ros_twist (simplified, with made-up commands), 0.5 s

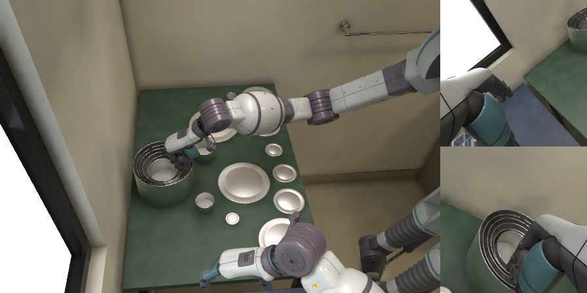R 817 -117 111, 1 0 -100, 100 0 1, 0, tips 29 55 100, 26 59 153, 8 54 93. L 599 324 213, 1 -1 -100, -100 1 -1, 119, tips 21 14 152, 30 -130 154, 5 -130 155. Base. Camera 607 755 1141, 6 -69 -72, -100 -9 0

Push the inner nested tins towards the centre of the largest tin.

right_twist: {linear: {x: 0.011, y: 0.001, z: 0.006}, angular: {x: 0.00, y: 0.00, z: 0.00}}
right_gripper: {position: 0.000}
right_thumb: {thumb_x: 0.000, thumb_y: 0.000, thumb_z: 0.000}
right_index: {index_x: -0.001, index_y: 0.004, index_z: 0.001}
right_middle: {middle_x: 0.000, middle_y: 0.000, middle_z: 0.000}
left_twist: {linear: {x: 0.000, y: 0.000, z: 0.000}, angular: {x: 0.00, y: 0.00, z: 0.00}}
left_gripper: {position: 0.119}
left_thumb: {thumb_x: 0.000, thumb_y: 0.000, thumb_z: 0.000}
left_index: {index_x: 0.000, index_y: 0.000, index_z: 0.000}
left_middle: {middle_x: 0.000, middle_y: 0.000, middle_z: 0.000}
cmd_vel: {linear: {x: 0.000, y: 0.000}, angular: {z: 0.000}}
